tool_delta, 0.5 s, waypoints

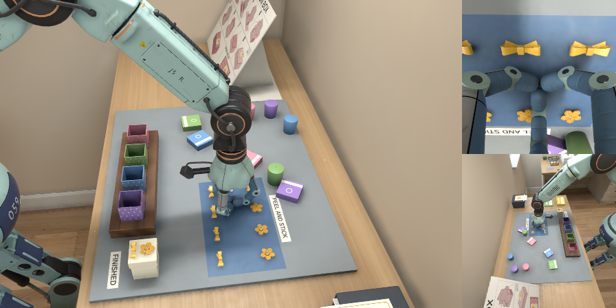R 6 665 586, 1 100 0, 37 0 93, 5, tips 0 -10 132, 9 6 132, -10 5 132. Base. Camera 673, 1 66 75, 100 -1 0

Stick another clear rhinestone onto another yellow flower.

R500500503500500500495t500513490i483490485m518490485 B500500500
